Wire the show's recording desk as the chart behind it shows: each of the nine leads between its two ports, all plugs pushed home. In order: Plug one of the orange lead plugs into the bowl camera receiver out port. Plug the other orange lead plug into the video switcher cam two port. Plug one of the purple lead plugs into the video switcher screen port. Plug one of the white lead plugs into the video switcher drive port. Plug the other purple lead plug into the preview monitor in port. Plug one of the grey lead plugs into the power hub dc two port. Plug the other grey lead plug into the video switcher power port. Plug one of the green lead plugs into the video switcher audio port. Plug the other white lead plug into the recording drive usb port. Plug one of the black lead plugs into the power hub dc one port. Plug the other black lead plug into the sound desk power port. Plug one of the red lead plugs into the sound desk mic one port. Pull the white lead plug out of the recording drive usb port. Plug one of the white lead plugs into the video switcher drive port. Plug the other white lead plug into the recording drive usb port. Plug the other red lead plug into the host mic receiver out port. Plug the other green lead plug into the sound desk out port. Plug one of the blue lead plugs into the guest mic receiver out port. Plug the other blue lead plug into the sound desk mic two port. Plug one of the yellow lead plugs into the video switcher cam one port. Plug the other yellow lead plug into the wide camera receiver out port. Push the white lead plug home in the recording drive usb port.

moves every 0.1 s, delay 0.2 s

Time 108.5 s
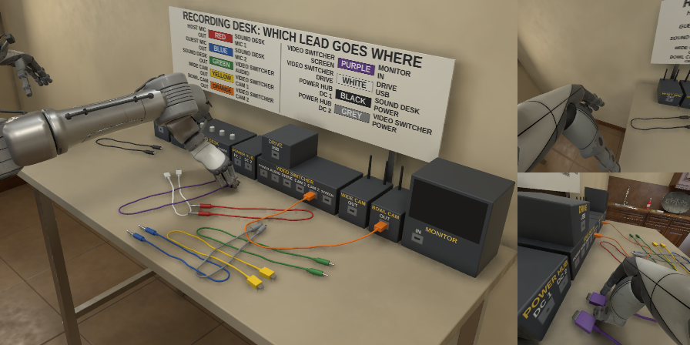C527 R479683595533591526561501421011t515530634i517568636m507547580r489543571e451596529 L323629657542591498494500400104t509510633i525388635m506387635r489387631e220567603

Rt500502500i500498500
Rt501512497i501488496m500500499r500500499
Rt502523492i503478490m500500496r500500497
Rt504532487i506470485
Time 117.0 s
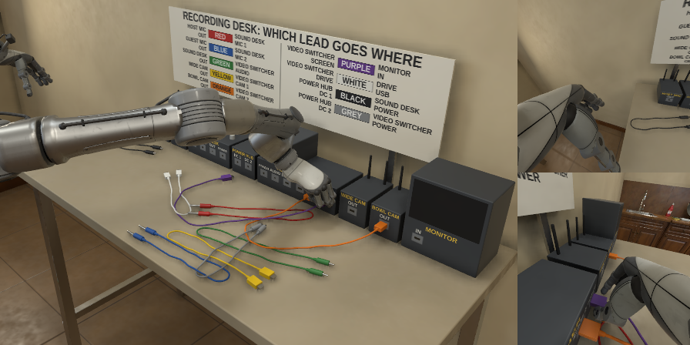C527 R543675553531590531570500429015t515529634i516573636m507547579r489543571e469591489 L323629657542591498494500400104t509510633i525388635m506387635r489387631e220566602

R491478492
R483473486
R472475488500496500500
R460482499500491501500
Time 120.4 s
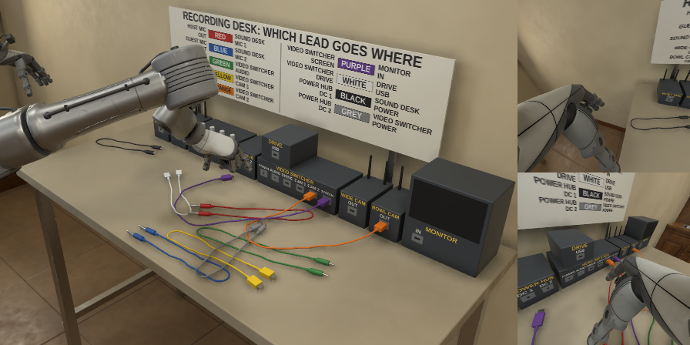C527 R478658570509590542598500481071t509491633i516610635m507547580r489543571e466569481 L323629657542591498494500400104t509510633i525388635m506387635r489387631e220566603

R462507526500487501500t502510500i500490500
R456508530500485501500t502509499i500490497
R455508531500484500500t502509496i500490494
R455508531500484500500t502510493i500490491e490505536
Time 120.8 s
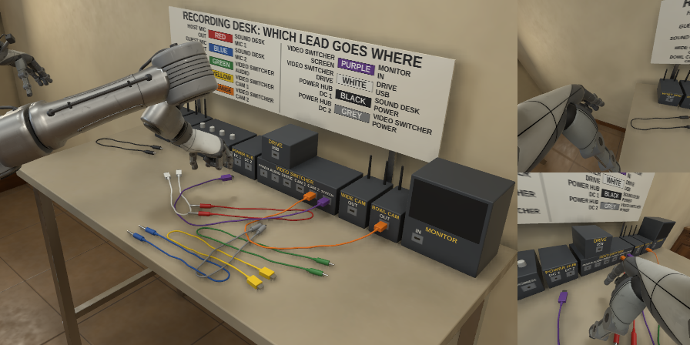C527 R464661580501590543600500498051t511504634i516595635m507547580r489543571e465570491 L323629657542591498494500400104t509510633i525388635m506387635r489387631e220566603

R455509531500484500500t502509491i500490491
R455509531500485500500t502509492i500490494
R457511530500486501500t502510495i501490498
R464517526500488501500t502509498
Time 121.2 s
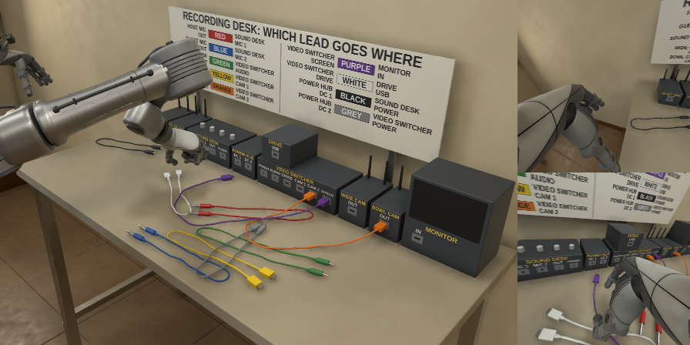C527 R444665594492591541598500520031t514517625i517581624m507547580r489543571e460572506 L323629657542591498494500400104t509510633i525388635m506387635r489387631e220566603

R474522521501491500500t501506499i501495500
R484522513501494500500t501504500i501496500
R492520507t500503500i500497500
R497515503t501503500
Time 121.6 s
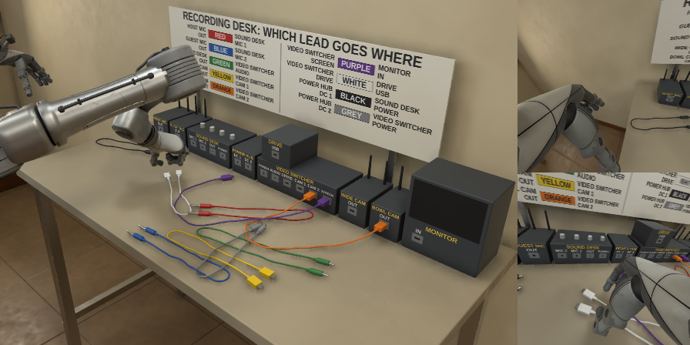C527 R432673603486591539594500533018t516526622i518573624m507547580r489543571e457579516 L323629658542591498494500400104t509510633i525388635m506387635r489387631e220566603

R499511501t500501499i500497499e498508506
R499506500t500506499i501493498m500500498r500500499e498505505
R500503500t500501500i500499500m500499500r500500501e498502504
Rt500504499i500498499m500500499r500500499
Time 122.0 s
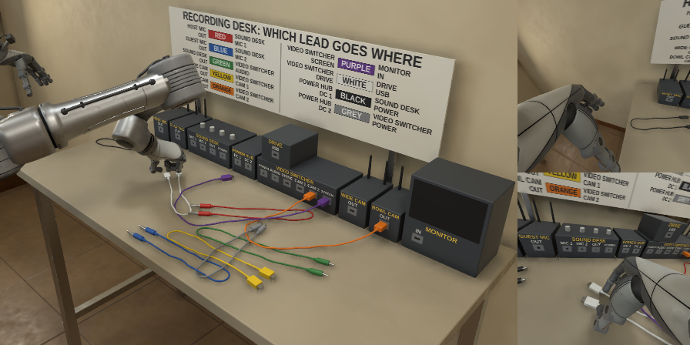C527 R431678605485591540594501534013t516529622i518569623m507547579r489543571e456583519 L323629657542591498494500400104t509510633i525388635m506387635r489387631e220566603

Rt500499501i499504501m500500501r500500501
hold
Rt500499501m500500501
R499500498
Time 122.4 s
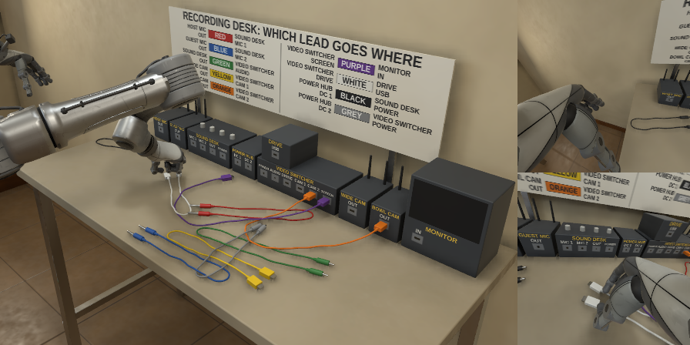C527 R431679605485591540594500534012t516530622i518571624m507547579r489543571e456583520 L323629657542591498494500400104t509510633i525388635m506387635r489387631e220566603

R498507499
R497514501500499500500
R497516503
R498514504
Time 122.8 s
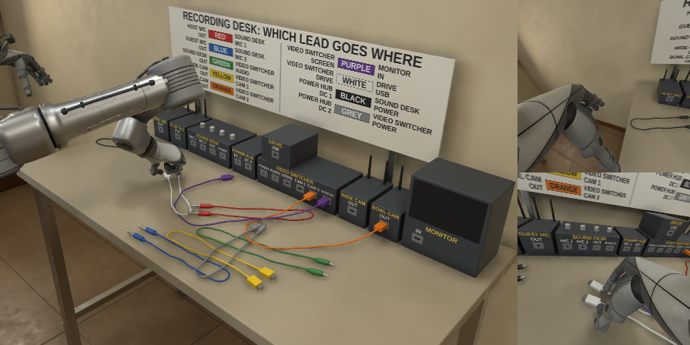C527 R430682605485591540594500534013t516530623i518572624m507547580r489543572e455585521 L323629657542591498494500400104t509510633i525388635m506387635r489387631e220566603

R497508506
R496504507
R498502505
R499503501
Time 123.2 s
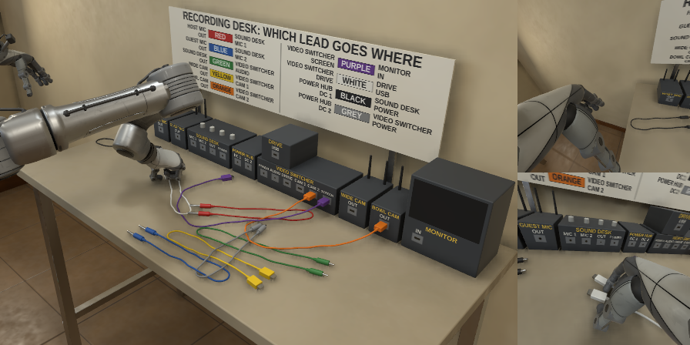C527 R429686608485591539594500535012t516530622i518572624m507547580r489543572e454589524 L323629657542591498494500400104t509510633i525388635m506387635r489387631e220566603

hold
hold
Rt500501500i500499500
Rt501505500i501496500
hold
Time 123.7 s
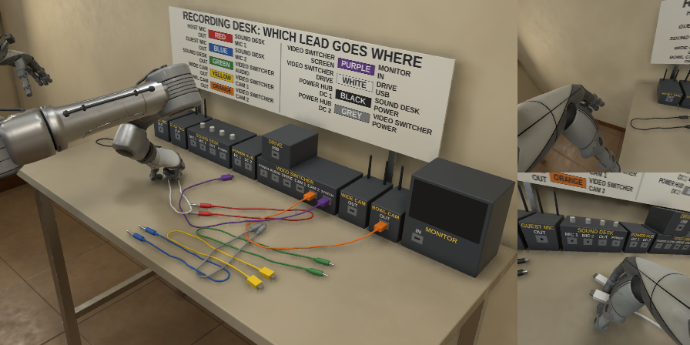C527 R429686609485591540594500534012t516531622i518571623m507547580r489543572e454589524 L323629657542591498494500400104t509510633i525388635m506387635r489387631e220566603

Ri501496500
Rt501504501i500496501
hold
Rt500502499i500498499
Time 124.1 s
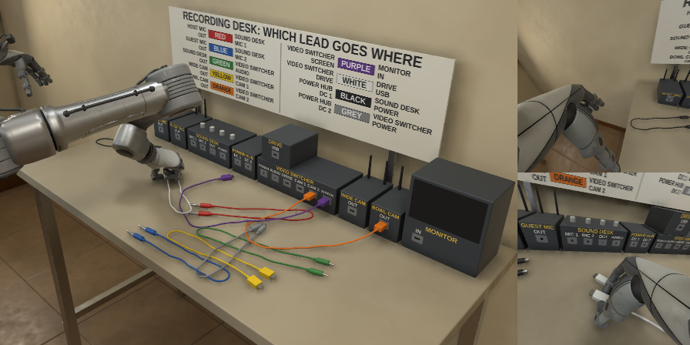C527 R429686609485591540594500534006t517535622i519567623m507547580r489543572e454589524 L323629657542591498494500400104t509510633i525388635m506387635r489387631e220566603

Rt501510496i502490495m500500498r500501497
Rt501517493i503483491m500500496r500500497
Rt501519493i503482491r500500497
Rt502519493i503482491m500500497r500500497
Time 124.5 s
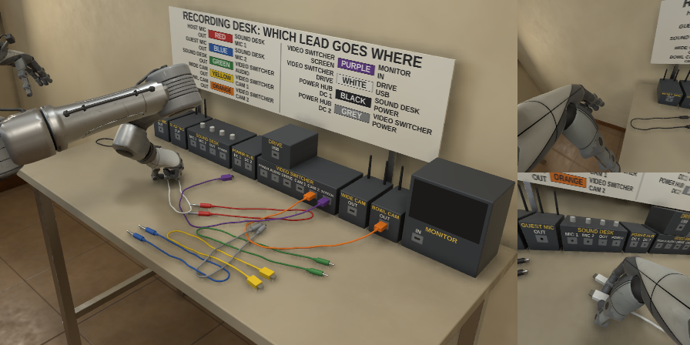C527 R429686609485591540594500535003t518537621i519565622m507547579r489544570e454589524 L323629657542591498494500400104t509510633i525388635m506387635r489387631e220566603

Rt501519493m500500497r500500497
Rt502519493m500500497r500500497
Rt501519493m500500497r500501497
Rt502519493m500500497r500501497
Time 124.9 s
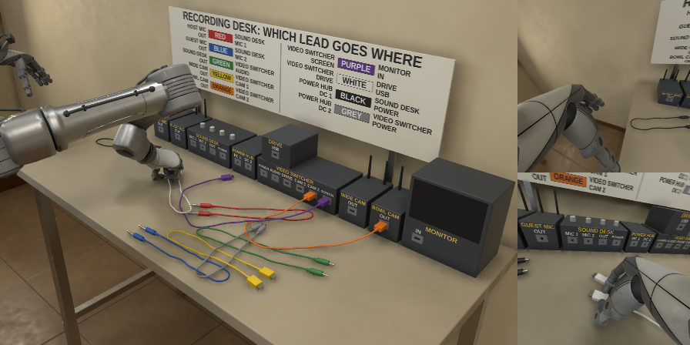C527 R429686609485591539594500535002t518538621i521565622m507547574r489544566e454589524 L323629657542591498494500400104t509510633i525388635m506387635r489387631e220566603

R500500499t502519493m500500497r500501497
R501494499t502519493m500500497r500501497
R501485499t502519493m500501497
R500473498t502516494i501484492r500501498
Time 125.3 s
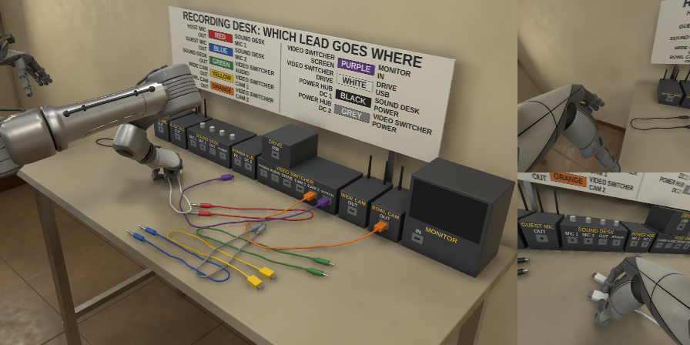C527 R429686609485591539594500535002t518538621i521565623m507547570r489545562e454589524 L323629657542591498494500400104t509510633i525388635m506387635r489387631e220566603

R501465496500501500500t501511496i499489495m500501498r500501499
R510463492500505500500t501508497i499492496m500501499r500501499
R520467486500509500500t501510496i499490495
R531473479500513500500t502513495i502488494
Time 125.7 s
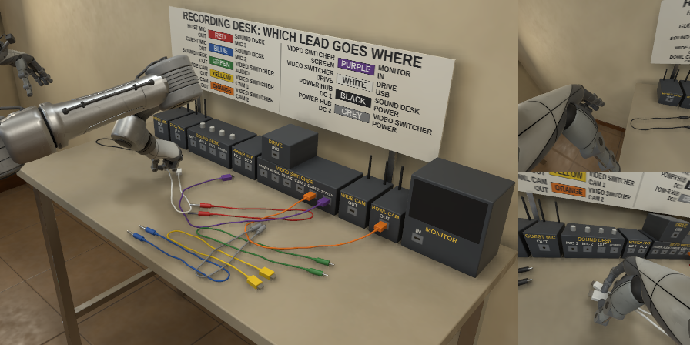C527 R430675608486591540594500533003t518538622i520565623m507548567r489546560e455580520 L323629657542591498494500400104t509510633i525388635m506387635r489387631e220566603

R539478474500517500500t502515494i502486493e508484478
R542482472500519500500t502517493i503484492e508486478
R542482473500519500500t502519492i503482491
R542482472499519500500t502519492
